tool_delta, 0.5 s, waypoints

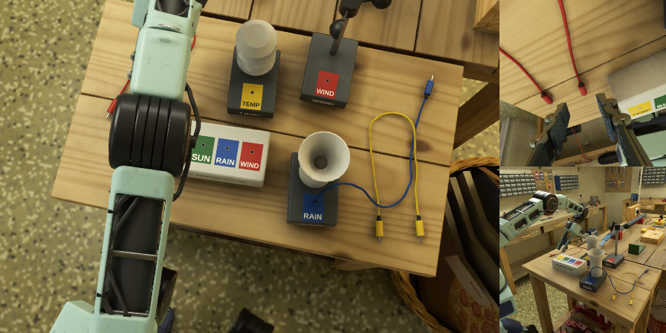R -181 952 347, -29 76 -58, 90 1 -44, 44. Base. Camera 1025, 0 98 21, 100 0 0

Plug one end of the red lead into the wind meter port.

R508499515501501500500
